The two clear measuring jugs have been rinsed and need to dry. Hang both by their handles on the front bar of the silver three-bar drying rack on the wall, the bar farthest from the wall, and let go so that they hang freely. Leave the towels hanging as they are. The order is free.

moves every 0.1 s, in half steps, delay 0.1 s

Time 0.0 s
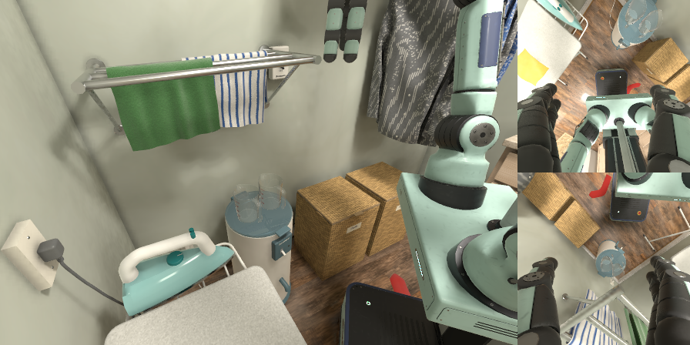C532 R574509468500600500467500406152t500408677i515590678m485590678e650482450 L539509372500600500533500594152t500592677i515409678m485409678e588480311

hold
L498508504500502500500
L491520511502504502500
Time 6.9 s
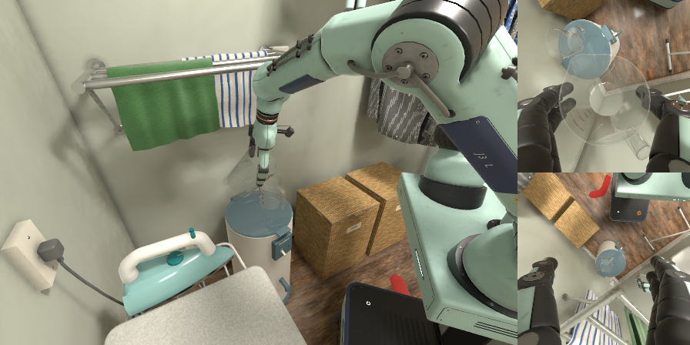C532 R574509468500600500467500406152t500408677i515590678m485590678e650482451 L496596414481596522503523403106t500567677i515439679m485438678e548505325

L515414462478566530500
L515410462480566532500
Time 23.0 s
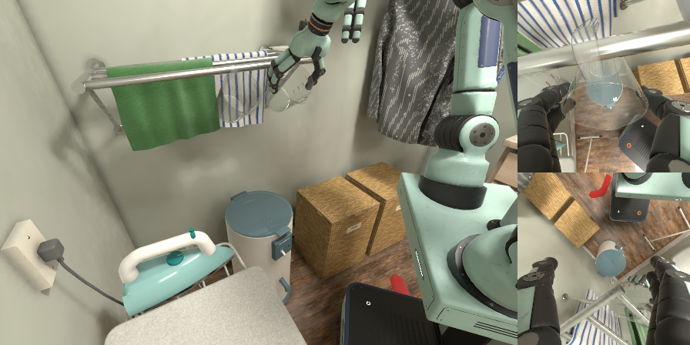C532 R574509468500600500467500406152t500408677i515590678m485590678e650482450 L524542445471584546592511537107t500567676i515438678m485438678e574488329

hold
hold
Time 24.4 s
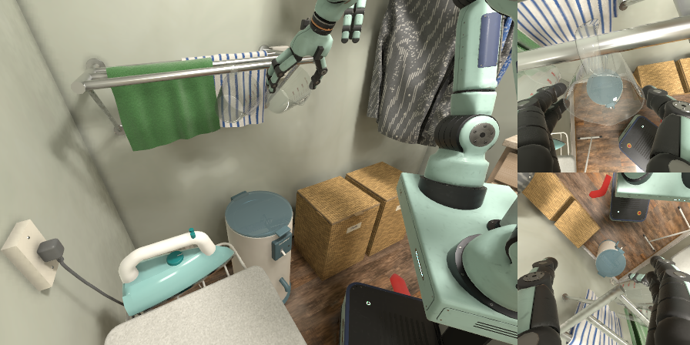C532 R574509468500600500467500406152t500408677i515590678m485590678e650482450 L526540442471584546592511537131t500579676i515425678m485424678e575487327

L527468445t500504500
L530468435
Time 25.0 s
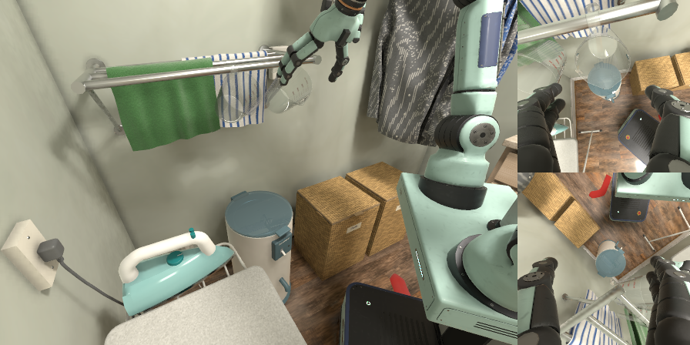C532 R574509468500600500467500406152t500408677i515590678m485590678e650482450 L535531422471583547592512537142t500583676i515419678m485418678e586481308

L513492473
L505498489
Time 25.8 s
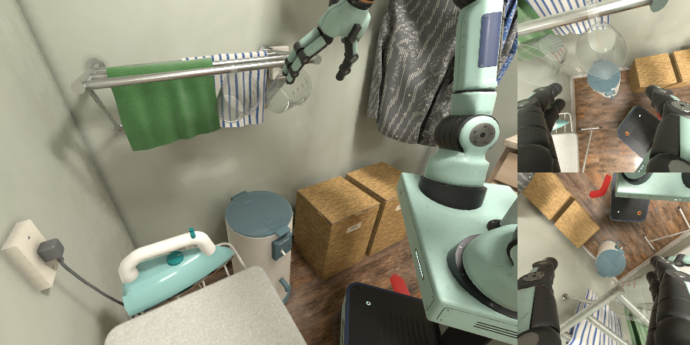C532 R574509468500600500467500406152t500408677i515590678m485590678e650482450 L537529417471584546592511537142t500584676i515419678m485418678e590480302

hold
hold
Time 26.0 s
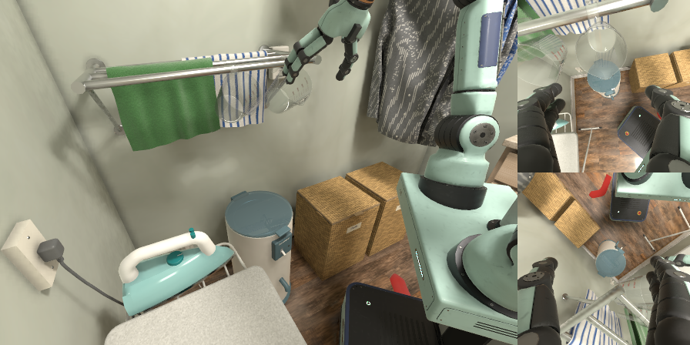C532 R574509468500600500467500406152t500408677i515590678m485590678e650482450 L537529417471584546592511537142t500584676i515419678m485418678e590480302

hold
hold
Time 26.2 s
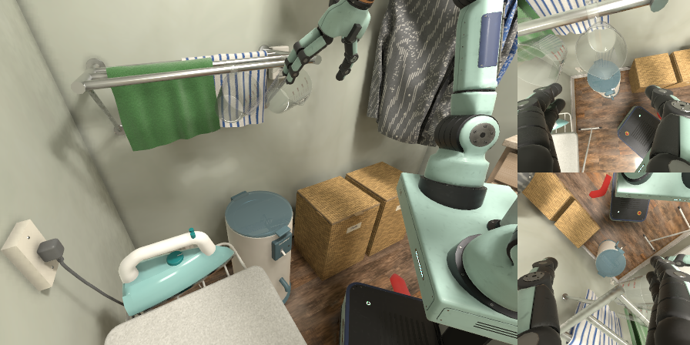C532 R574509468500600500467500406152t500408677i515590678m485590678e650482450 L537529417471584546592511537142t500584676i515419678m485418678e590480302

done
